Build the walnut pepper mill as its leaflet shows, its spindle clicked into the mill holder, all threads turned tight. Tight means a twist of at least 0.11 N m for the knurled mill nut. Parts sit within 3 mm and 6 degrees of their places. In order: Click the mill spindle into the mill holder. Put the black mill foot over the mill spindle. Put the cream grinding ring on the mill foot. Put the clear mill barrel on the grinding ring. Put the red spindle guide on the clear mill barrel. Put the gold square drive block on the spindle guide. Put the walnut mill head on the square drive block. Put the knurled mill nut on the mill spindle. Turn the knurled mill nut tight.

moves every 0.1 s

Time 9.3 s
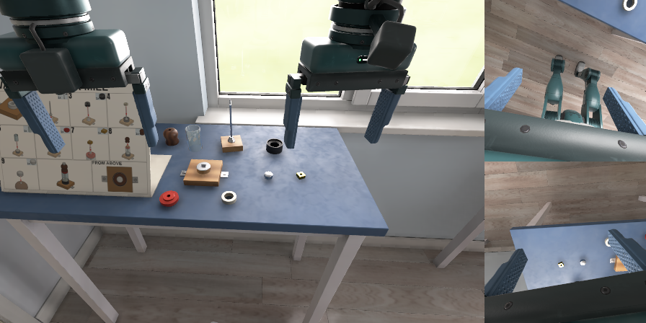C538 R531546319500600500401500488110e600505292 L455544314500600501599500511110e394503272 E494538

hold
B503501500
B510505502
B521510504
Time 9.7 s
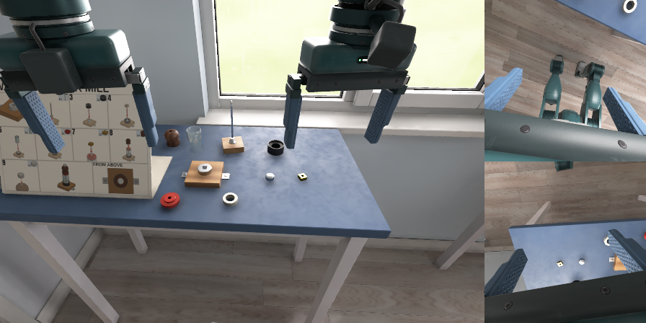C538 R531546319499600500401499488110e600505291 L455544314500600501599500511110e394503272 E494538

B532515506
B541519507
B548523508
B554526509
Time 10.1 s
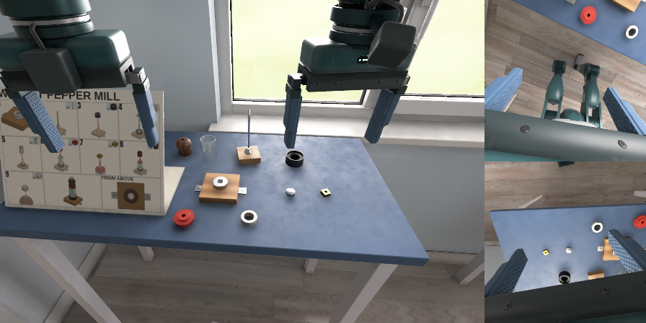C538 R531546319500600500401500488110e601505289 L455544314500600501599500511110e395503270 E494538

B559528510
B560528510
B560528510
B557527509
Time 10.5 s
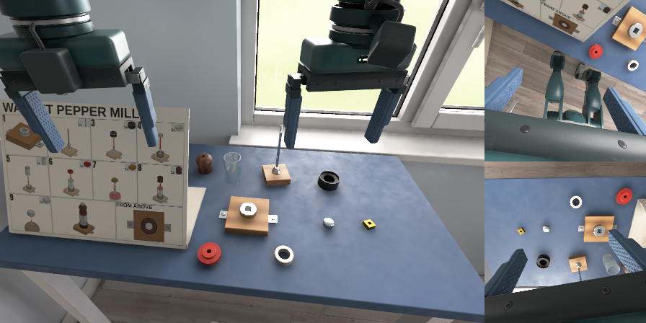C538 R531546319500600500401500488110e602505288 L455544314500600501599500511110e396503269 E494538

B554526509
B548523508
B540519507
B532515506
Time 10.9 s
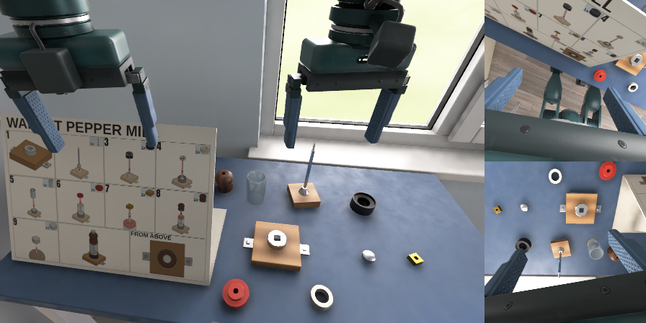C538 R531546319500600499401500488110e601505289 L455544314500600500599499511110e395503270 E494538

B522510504
B511505502
hold
hold
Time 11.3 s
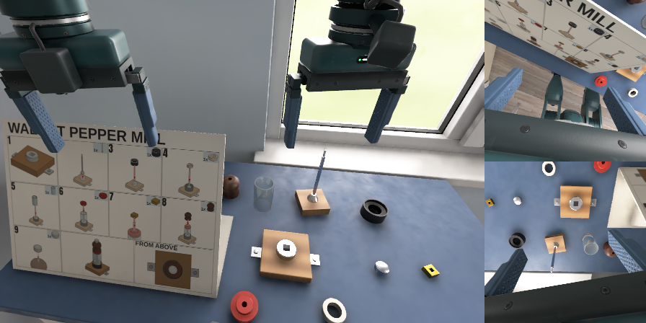C538 R531546319500600500401500488110e599505292 L455544314500600500599500511110e394503272 E494538

B500500500 E497500
E479501
E449503
E419506
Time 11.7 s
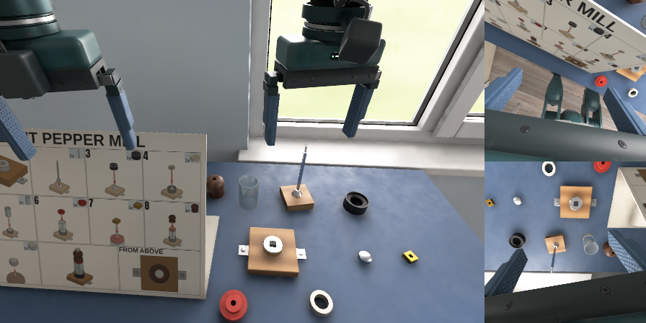C538 R520546322500600500403500477110e591505303 L445544308500600501597500522110e389502259 E487538

E403507
E410506
E437504
hold
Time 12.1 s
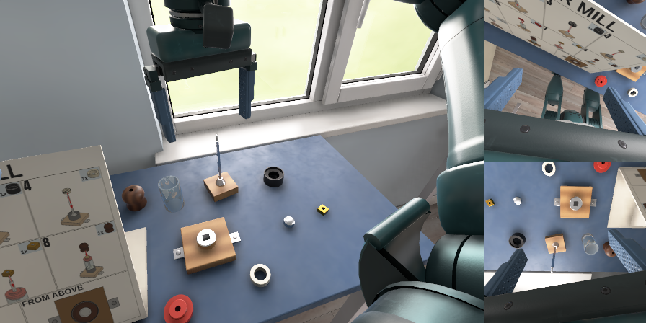C540 R486545324500600500417500444110e560504330 L421543284500600501584500555110e385502219 E467540

hold
hold
hold
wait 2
R499506510500510500460
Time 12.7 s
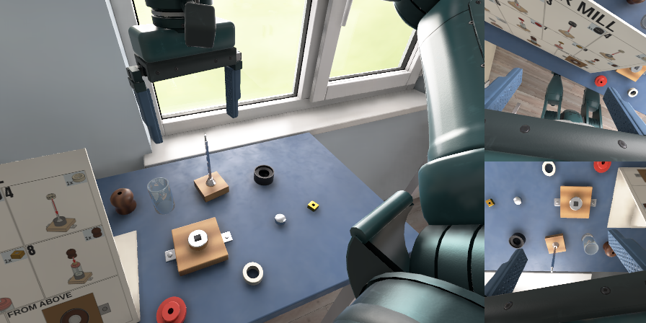C540 R484545324500600500418500442110e557504332 L419543282500600501582500557110e385502216 E465540

R499512520500521500460
R498516525500529500460
R498516526500532500460e500502501
R498516525501534500460
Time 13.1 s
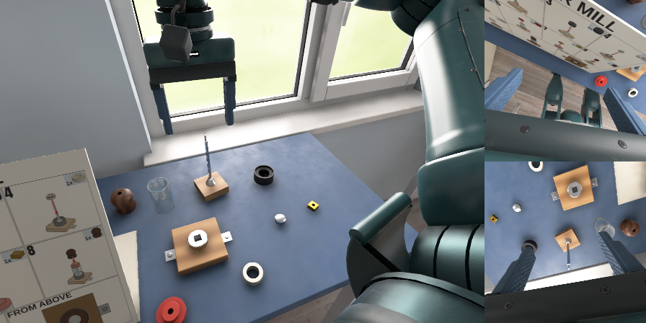C540 R483551333500600499403500477082e557506333 L419543282500600501582500557110e385502216 E465540

R499515524501535500460
R499515523500534500462
R499514524500534500500
R498514523501534500500e495500501
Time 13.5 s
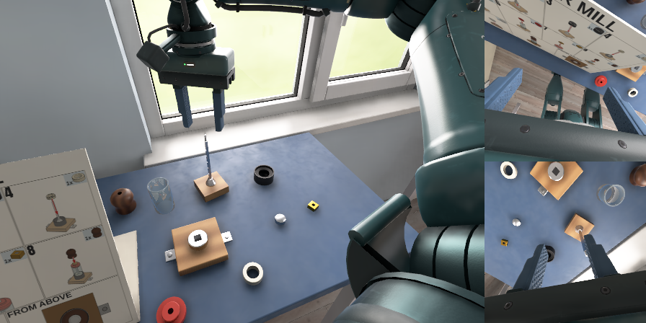C540 R482557343500600499404500528046e556508334 L419543282500600501582500557110e385502216 E465540

R498515524501534500500e494500501
R498515525501534500500e494502502
R498516526500534500500e493504503
R498515525501529500500
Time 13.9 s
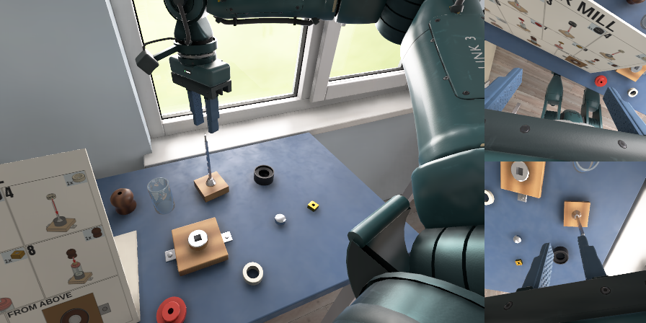C540 R481564354500600500430500572035e553508334 L419543282500600501582500557110e385502216 E465540

R499513520501522500500
R499507511500513500500
R500502504
hold
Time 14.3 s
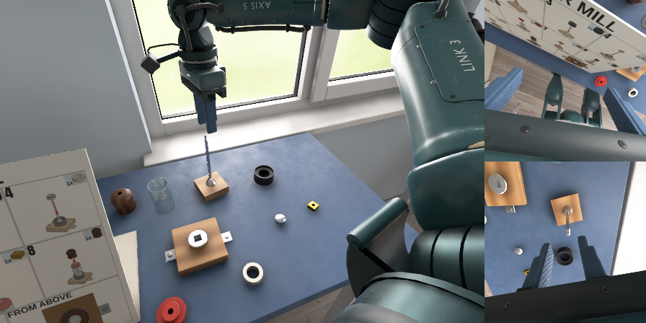C540 R481567360500600499447501585035e551510335 L419543282500600501582500557110e385502216 E465540

hold
R496511501501498501500
R493522502
R495530501
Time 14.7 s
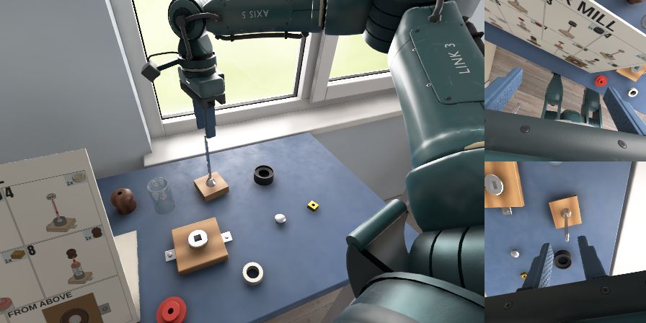C540 R480572360500600500446500584035e550512336 L419543282500600501582500557110e385502216 E465540

R498532500500499500500
R500534500
R500533500e497509503
R500529500
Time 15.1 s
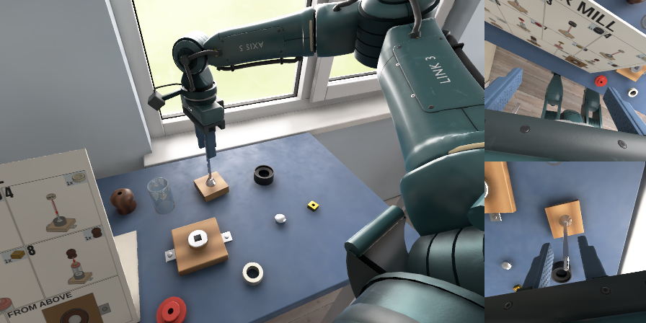C540 R479586360500600500445500584035e549517338 L419543282500600501582500557110e385502216 E465540

R500522499
R500513499
hold
hold
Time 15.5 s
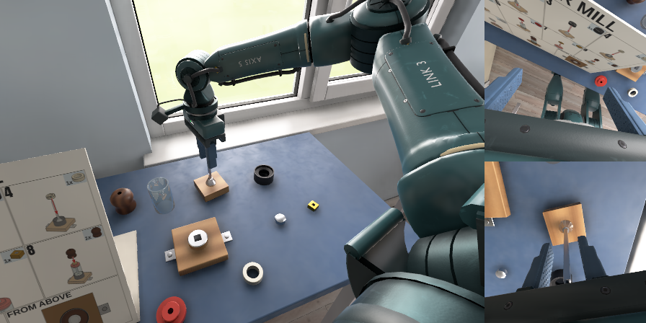C540 R479592360500600500445500584035e548519339 L419543282500600501582500557110e385502216 E465540

R500500500500500500466
hold
hold
hold
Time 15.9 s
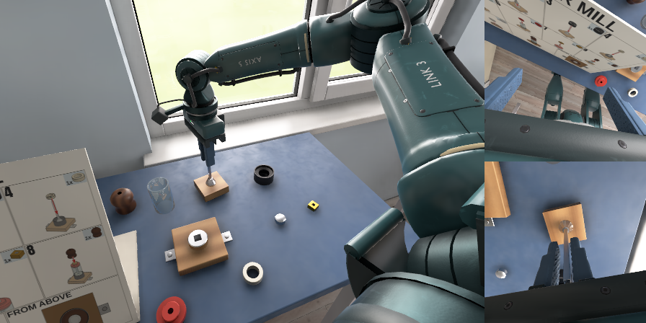C540 R479592360500600500445500584012e548519339 L419543282500600501582500557110e385502216 E465540

hold
hold
hold
hold
R500488501
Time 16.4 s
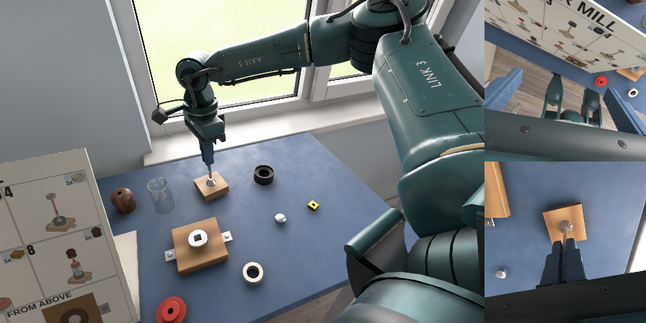C540 R479592360500600500445500584006e548519339 L419543282500600501582500557110e385502216 E465540

R500476500
R500471493501502500500
R501473483500503500500
R502480469500505500500
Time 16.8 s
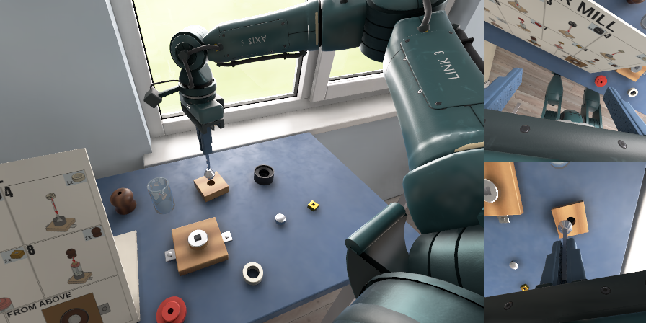C540 R479580355500600501448499585006e550514337 L419543282500600501582500557110e385502216 E465540

R503489457500507500500
R503496450500508500500e508487494
R503500449499508500500e504487494
R503502448499508500500e501489495
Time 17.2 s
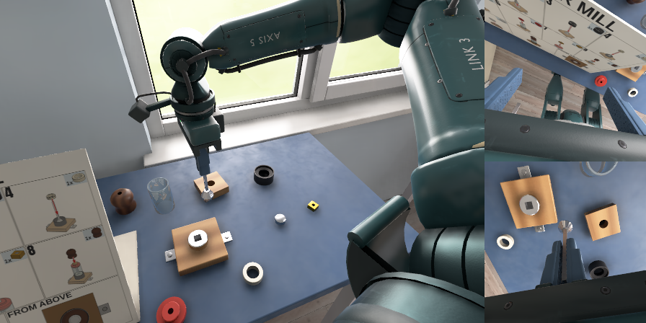C540 R481579335500600501458499591006e553509335 L419543282500600501582500557110e385502216 E465540

R503503450499507500500e498491496
R503503459499505500500e496492497
R502503471499504500500e496494498
R501502485
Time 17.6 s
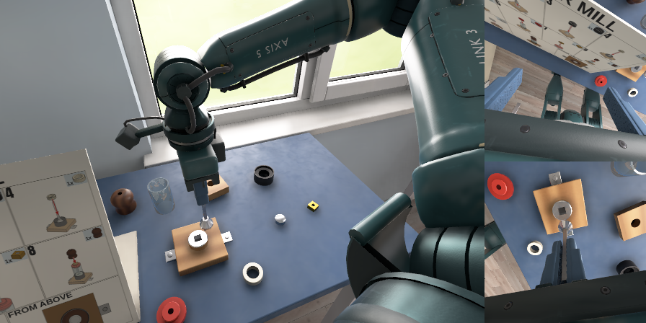C540 R482581319500600501465499594006e552506333 L419544282500600501582500557110e385502216 E465540

hold
hold
R500500500
R499500499
R494505498
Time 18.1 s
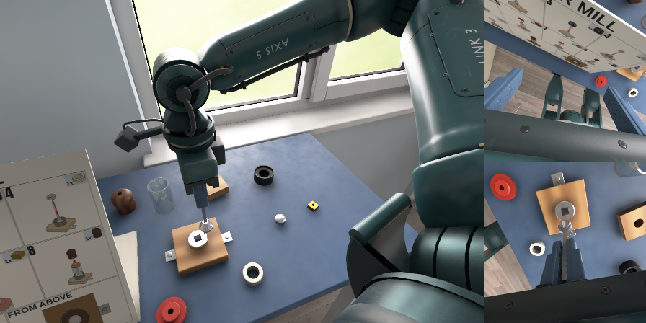C540 R482581318500600500465500594006e552506333 L419544282500600501582500557110e385502216 E465540

R488511498500499500500
R488514498
R490512499500499501500
R495507499
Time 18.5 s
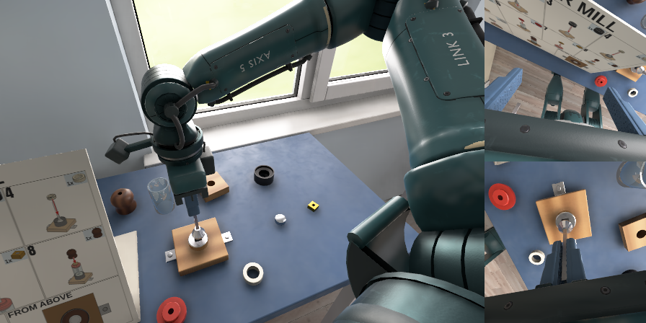C540 R477586318500600500464500593006e546507334 L419544282500600501582500557110e385502216 E465540

hold
hold
R500500500
hold
R500502501
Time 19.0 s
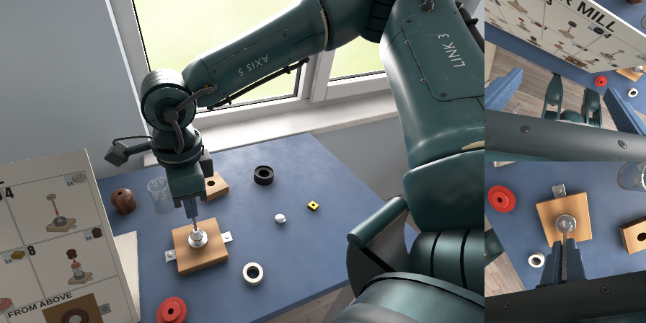C540 R477587317500600500464499593006e545507335 L419544282500600501582500557110e385502216 E465540

R500505501
R500506501
R500506500
R500505499
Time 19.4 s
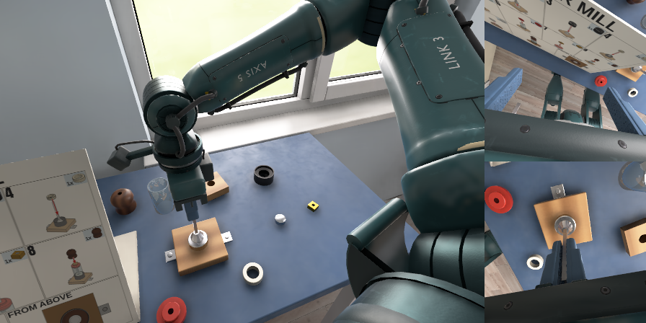C540 R477589318500600500464500593006e545509335 L419544282500600501582500557110e385502216 E465540

R500505499
R500506500
R500508500
R500511500
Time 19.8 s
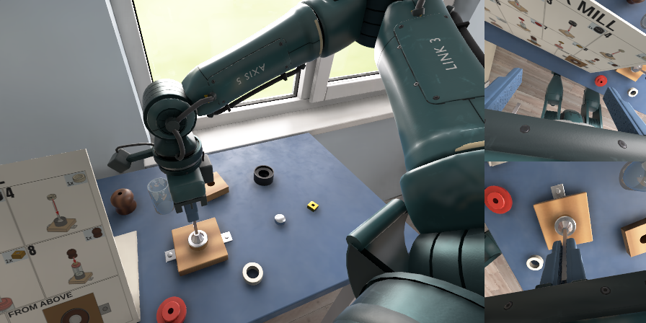C540 R476590318500600500464500593006e544509336 L419544282500600501582500557110e385502216 E465540

R501512500
R501514499
R501515500
R502515500
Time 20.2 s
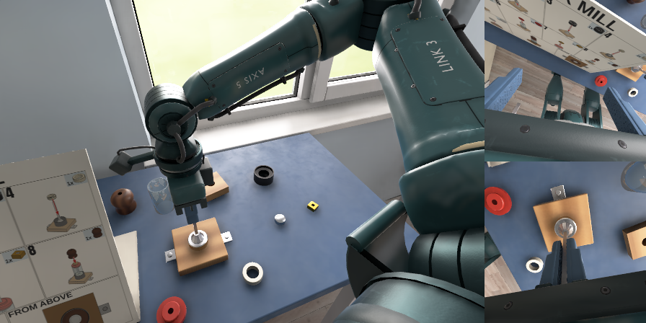C540 R476592318499600500464500593006e544510336 L419544282500600501582500557110e385502217 E465540

R500499501500500500500
R501499500
hold
hold
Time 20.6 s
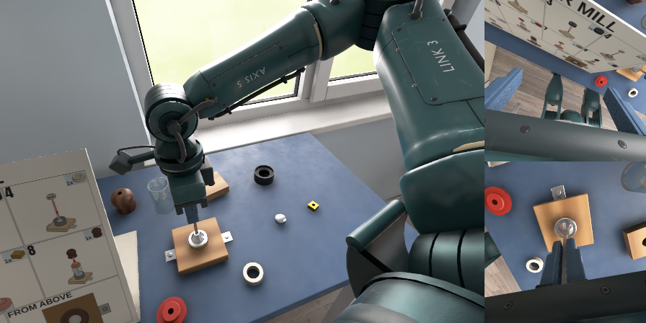C540 R477591318499600500464500593006e544510336 L419543282500600501582500557110e385502216 E465540

hold
hold
R501498500501500499500
hold
R501497500
R501496500
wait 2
R501498500501500499526
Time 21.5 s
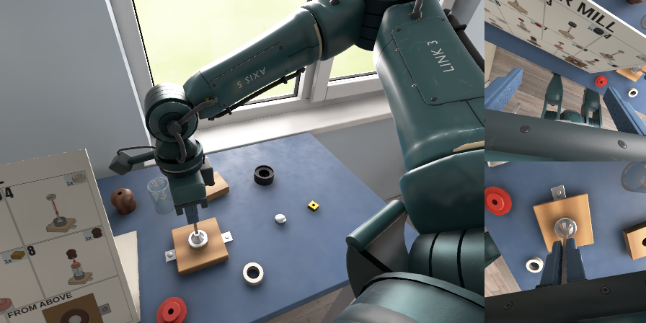C540 R477591318499600500464500593006e544510336 L419544282500600501582500557110e385502216 E465540

R501500500
hold
R500501500500500500500
R500501500
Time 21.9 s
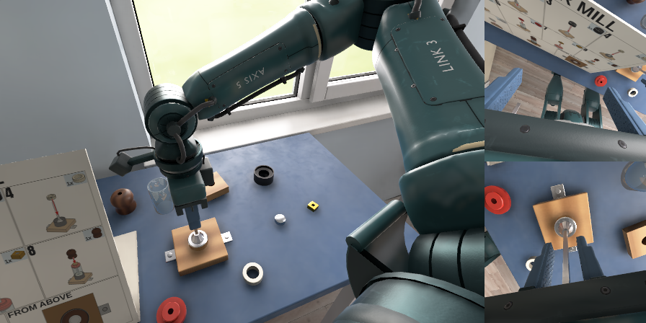C540 R477592318500600500464500593032e544510336 L419544282500600501582500557110e385502216 E465540

hold
hold
hold
Re501505502
Re503515506
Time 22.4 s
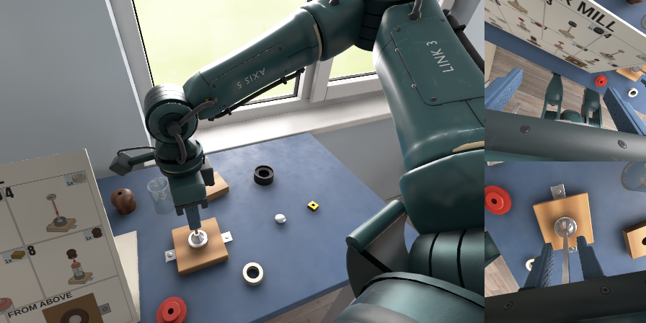C540 R477591318500600500464500593032e544511336 L419544282500600501582500557110e385502216 E465540

Re505524509
Re505527509
Re505527508
Re503522506
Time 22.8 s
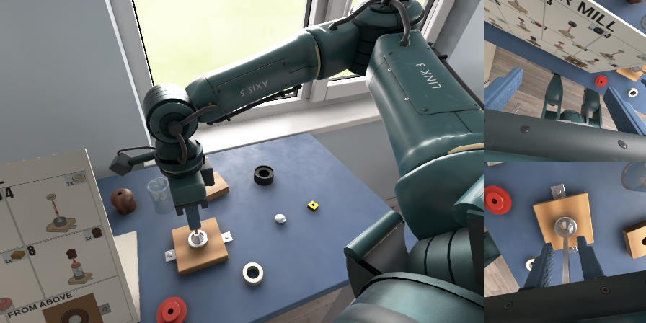C540 R477592318500600500464500593032e546521340 L419544282500600501582500557110e385502216 E465540

hold
hold
hold
R500488500
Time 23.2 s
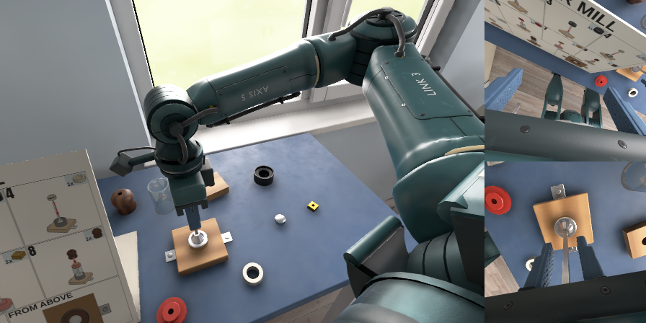C540 R477592318500600500464500593032e547524340 L419544282500600501582500557110e385502216 E465540

R500478501500500500540
R503477502500501501540
R509485504500502501540
R518499510498506505535
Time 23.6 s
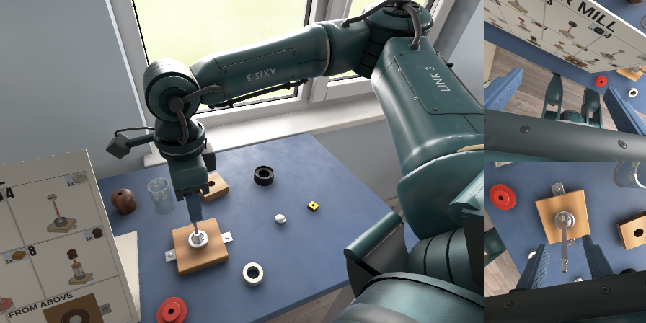C540 R479584319499600500465499594051e551521340 L419544282500600501582500557110e385502216 E465540

R525512517497511509500
R530519524496516514500
R530520529497519517500
R529519534498521519500
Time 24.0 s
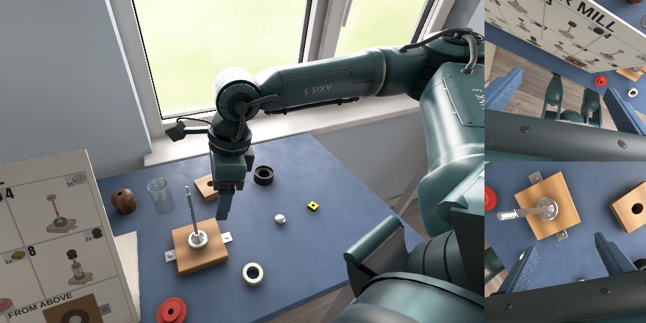C540 R490590328479598498486500599077e576531335 L419544282500600501582500557110e385502216 E465540

R526517537499522520500
R525514539501523521500
R525513542503523521500
R524511544505522520500
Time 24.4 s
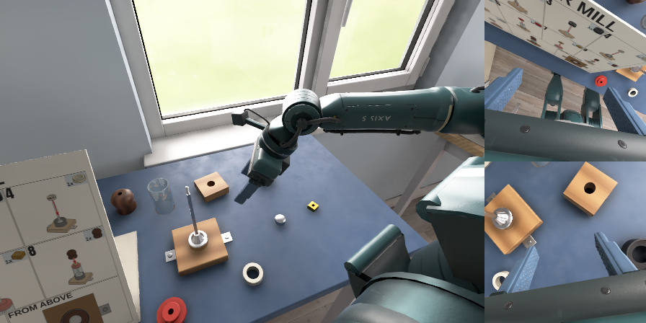C540 R501597345451587510520500598077e599541319 L419544282500600501582500557110e385502216 E465540

R523509545506521519500
R522507546507520517500
R521506545507518515500
R517506538506514512500
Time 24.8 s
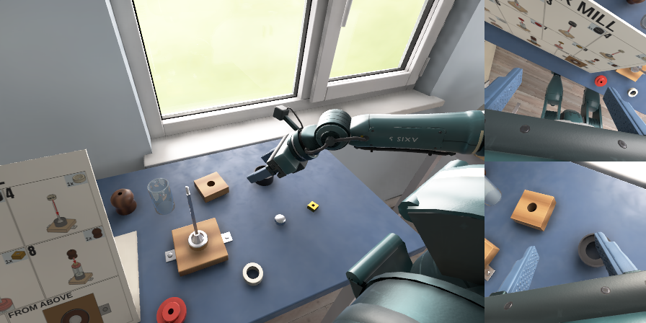C540 R510600364438570534548500588077e607543310 L419544282500600501582500557110e385502216 E465540

R512506527504509508500
R506504514502505503500
hold
R500499500501500500500
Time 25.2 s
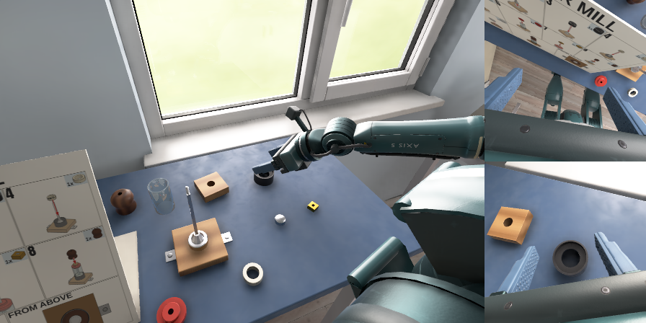C540 R514602372437565542556500583077e608543309 L419544282500600501582500557110e385502216 E465540

hold
R500500500
R499502500
R498513501
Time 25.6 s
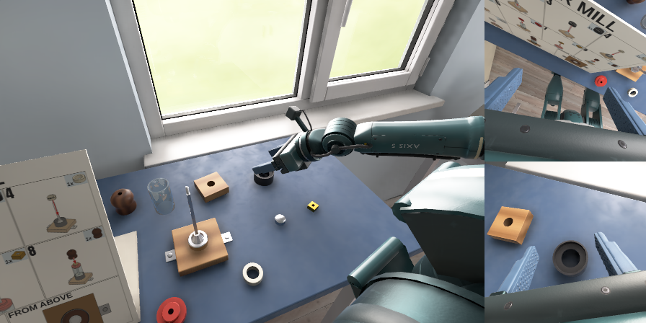C540 R514602372436564543555500583077e608543309 L419544282500600501582500557110e385502216 E465540

R497524503499500500500
R497529502
R499526500
R500515499
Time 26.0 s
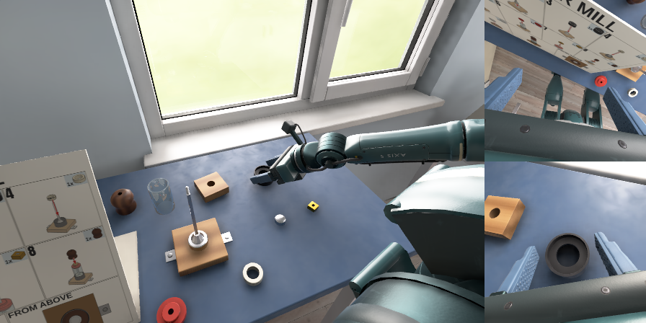C540 R513613373436565542555500583077e604544314 L419544282500600501582500557110e385502216 E465540

R500505500
hold
R500500500500500500469
hold
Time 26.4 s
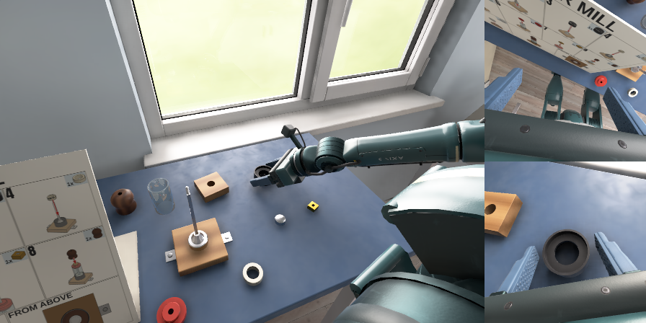C540 R513614373436565542555500583075e604544314 L419544282500600501582500557110e385502216 E465540

hold
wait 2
R501501500
hold
hold
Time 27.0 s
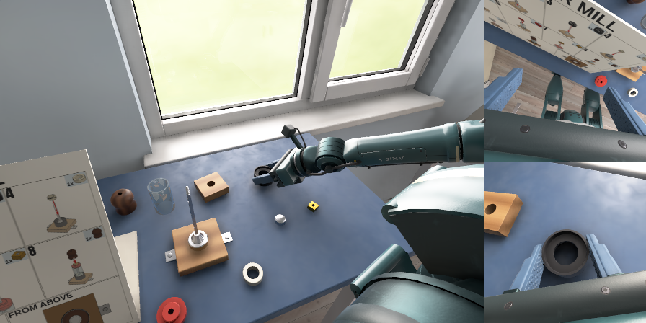C540 R513614373436564542555500583056e604544314 L419544282500600501582500557110e385502216 E465540

R500488500
R498474498
R490463490500498500500
R482459481500495500500
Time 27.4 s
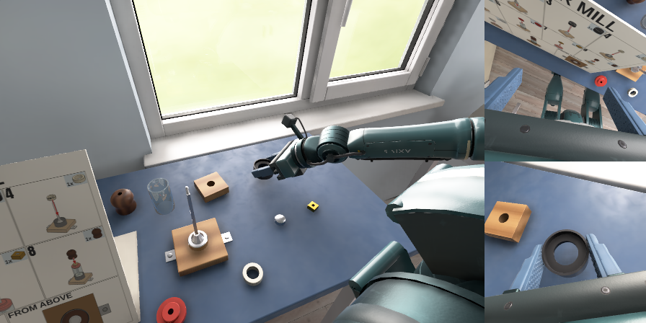C540 R511605371436565541554500584056e606543311 L419544282500600501582500557110e385502216 E465540

R477459475500488500500
R475460470500481500500
R474463467500475501500
R473463464500472501500
